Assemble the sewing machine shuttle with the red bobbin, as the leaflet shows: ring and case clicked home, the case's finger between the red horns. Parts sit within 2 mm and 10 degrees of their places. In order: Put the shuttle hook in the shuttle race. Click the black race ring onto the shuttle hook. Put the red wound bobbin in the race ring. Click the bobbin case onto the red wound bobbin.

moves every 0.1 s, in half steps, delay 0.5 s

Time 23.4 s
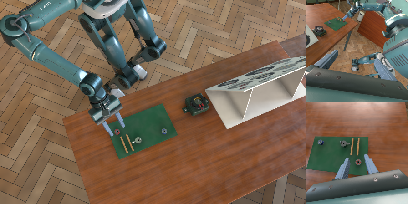C565 R480753333537582456423500436044e397688395 L562695467432554451433482572110e592712553

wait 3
R501508502500502500483
R501516502
R501524502
R500526500
R500520500
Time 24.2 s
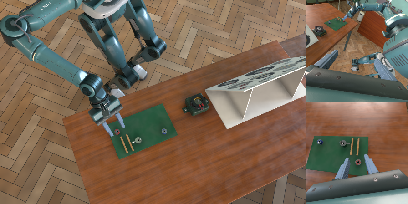C565 R480754333537582456423500436044e398688395 L562695467432554451433482572110e592712553

R500512500
R500506500
hold
hold
R500500500500500500496
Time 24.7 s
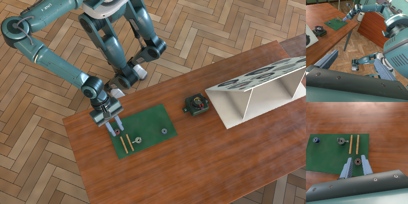C565 R481759333537582456423500436027e399689394 L562695467432554451433482572110e592712553

hold
R500500500500500500496
hold
R500500500500500500496
hold
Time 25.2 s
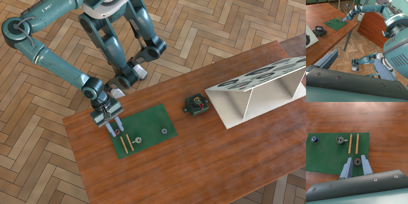C565 R481760333537582455423500436023e399689393 L562695467432554451433482572110e592712553

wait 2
R500488500
R500470500e490500507
R504444503e489498510
R511428506e494500505
R536430516
R562440528
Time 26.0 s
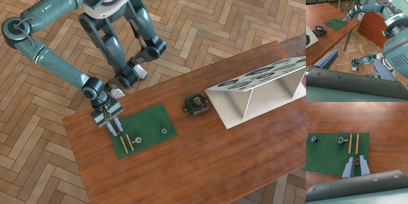C565 R481759333537582455423500436018e399689394 L562695467432554451433482572110e592712553

R580458538
R588472541
R592482541
R591488543
R591494543498500501500
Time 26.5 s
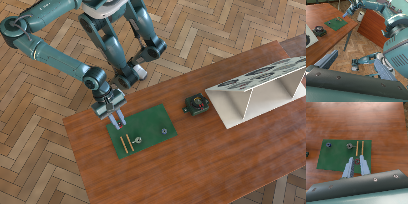C565 R488742337537582455423500436018e399690393 L562695467432554451433482572110e592712553

R591496543
R593498543
R591498543
R591500543
R591502543e597510490
